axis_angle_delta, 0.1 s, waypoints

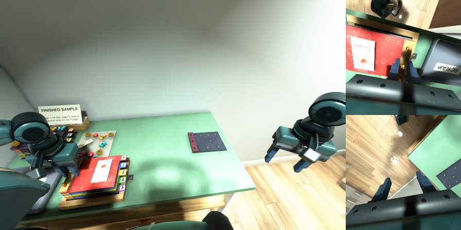R 434 -240 939, 1 0 -100, 16 99 0, 68. L 236 421 884, -1 0 -100, -41 91 1, 21. Base. Camera 112 25 1309, 76 22 -61, 28 -96 0

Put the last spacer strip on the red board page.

right position: 0.0 0.0 0.0; rotation: -0.44 -0.42 -0.79 0.2
left position: 0.0 -0.1 -0.3; rotation: 0.07 -0.26 -0.96 0.4; gripper: 3.8
base: 0.0 0.0 -0.1
